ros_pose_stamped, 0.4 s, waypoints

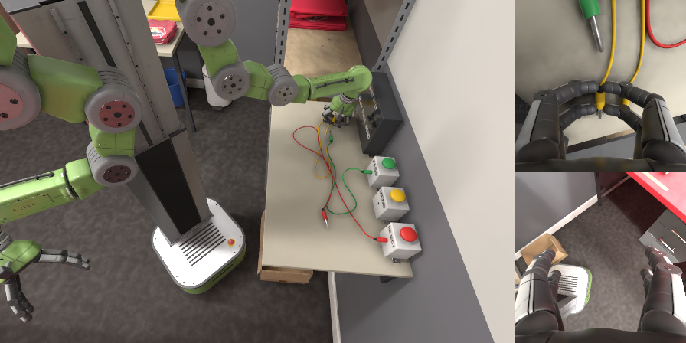R 193 -390 89, 59 14 -79, 15 -99 -7, 126, tips 18 -74 147, 18 74 147, -18 74 147, -18 -74 147. L 213 683 3, -18 7 -98, -88 -45 13, 3, tips 18 9 131, 18 -9 131, -18 -12 130, -18 12 131. Base. Camera 602 -109 776, -42 39 -82, 65 76 2
right_pose: {position: {x: 0.1926, y: -0.3904, z: 0.0893}, orientation: {x: -0.945, y: -0.059, z: -0.316, w: 0.055}}
right_gripper: {position: 0.1261}
right_thumb: {thumb_x: 0.0184, thumb_y: -0.0738, thumb_z: 0.1467}
right_index: {index_x: 0.0184, index_y: 0.0736, index_z: 0.1467}
right_middle: {middle_x: -0.0184, middle_y: 0.0736, middle_z: 0.1467}
right_ring: {ring_x: -0.0184, ring_y: -0.0736, ring_z: 0.1467}
left_pose: {position: {x: 0.2128, y: 0.6825, z: 0.0026}, orientation: {x: 0.846, y: -0.525, z: -0.094, w: 0.016}}
left_gripper: {position: 0.0026}
left_thumb: {thumb_x: 0.0181, thumb_y: 0.0091, thumb_z: 0.1315}
left_index: {index_x: 0.0184, index_y: -0.0095, index_z: 0.1310}
left_middle: {middle_x: -0.0184, middle_y: -0.0122, middle_z: 0.1305}
left_ring: {ring_x: -0.0184, ring_y: 0.0123, ring_z: 0.1308}
base: {forward: 0.0000, left: 0.0000, turn_left: 0.000}

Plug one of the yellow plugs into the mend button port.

right_pose: {position: {x: 0.1927, y: -0.3898, z: 0.0896}, orientation: {x: -0.945, y: -0.059, z: -0.317, w: 0.055}}
left_pose: {position: {x: 0.2321, y: 0.6586, z: 0.0376}, orientation: {x: 0.844, y: -0.529, z: -0.093, w: 0.016}}
left_gripper: {position: 0.0000}
left_thumb: {thumb_x: 0.0181, thumb_y: -0.0099, thumb_z: 0.1155}
left_index: {index_x: 0.0184, index_y: 0.0195, index_z: 0.1070}
left_middle: {middle_x: -0.0184, middle_y: 0.0168, middle_z: 0.1085}
left_ring: {ring_x: -0.0184, ring_y: -0.0167, ring_z: 0.1078}
base: {forward: -0.0001, left: -0.0001, turn_left: 0.000}
